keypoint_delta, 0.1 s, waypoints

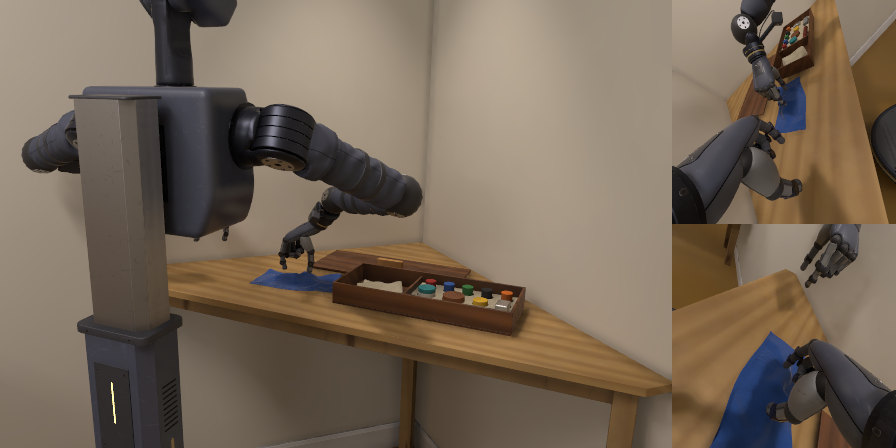R -104 502 1559, -1 100 0, -94 -1 34, 39, tips 15 10 125, 15 83 126, 7 43 74, -10 41 66, -21 39 60. L -342 421 1572, 0 100 0, -100 0 -8, 40, tips 15 -9 125, 15 -84 125, 7 -43 74, -10 -40 66, -21 -39 60. Base. Camera 550, 0 24 97, 100 -1 0

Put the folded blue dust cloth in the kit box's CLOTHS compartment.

R500506500504501499495500502t500500500i500499500m500500500r500500500l501500499 L501501500504499501495499498t500500500i500500500m500500500r500500500l500500500 B500500500
